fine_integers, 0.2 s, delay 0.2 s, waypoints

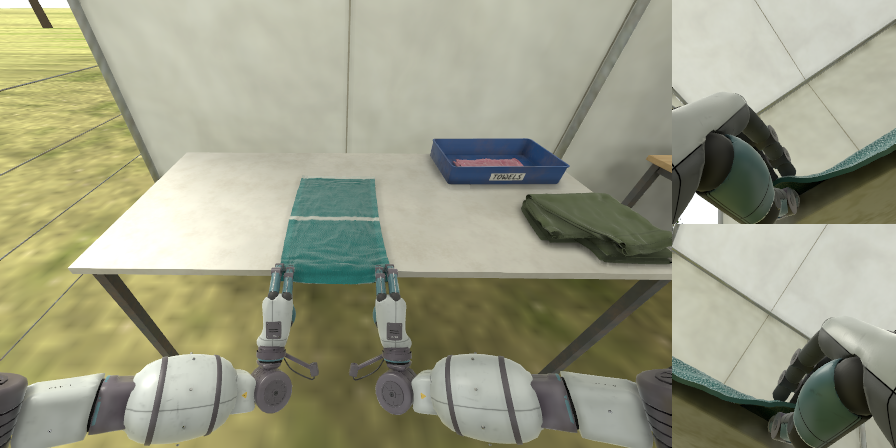R 695 -117 9, 100 0 1, -1 1 100, 12, tips 21 42 153, 30 76 155, 6 74 155. L 698 126 8, 100 0 0, 0 0 -100, 11, tips 22 -44 153, 30 -74 154, 6 -75 154. Base. Head 0 39. Camera 236 0 555, 78 0 -63, 0 -100 0
69533,-11707,947,12019,12041,12061,1244,2142,4218,15329,2958,7592,15479,594,7412,15468,69824,12591,754,-12072,12178,-12072,1050,2178,-4362,15260,2990,-7380,15426,607,-7524,15414,0,0,0,11,6809

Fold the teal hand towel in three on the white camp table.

69432,-11707,944,12117,12032,11962,368,2156,5018,15094,2961,7035,15261,596,7144,15320,69920,12584,751,-12071,12178,-12073,808,2070,-4307,15312,2991,-7301,15404,607,-7397,15410,-16,-41,5,19,6810
